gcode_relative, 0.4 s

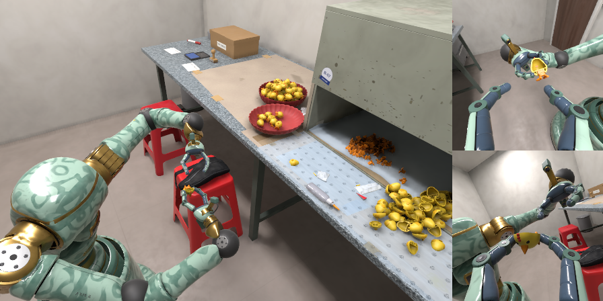R 383 127 859, -75 62 24, 55 77 -32, 24, tips 0 -18 96, 0 17 97. L 380 192 878, 32 -88 -35, -95 -30 -10, 38, tips 0 25 96, 0 -25 97. Camera 610 -350 1411, -19 76 -62, 97 24 -1

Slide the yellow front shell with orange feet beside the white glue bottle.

T1 G91 G1 X0.0 Y0.0 Z0.0 A0.0 B0.0 C0.0 S8.7
T2 G91 G1 X-9.3 Y-22.8 Z-3.3 A0.1 B-0.5 C-2.4 S37.9
